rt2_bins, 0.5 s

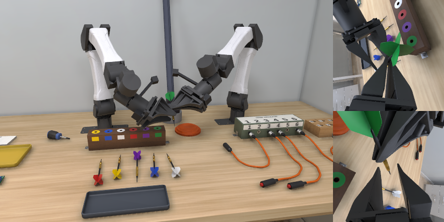R 280 -46 911, 17 80 -58, 54 42 73, 33. L 243 -39 930, 32 -75 -58, -55 35 -76, 4. Camera 1058 -167 1213, -93 13 -34, 14 99 -1

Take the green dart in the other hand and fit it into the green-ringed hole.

0 136 88 140 134 142 121 142 126 125 131 130 142 122 255
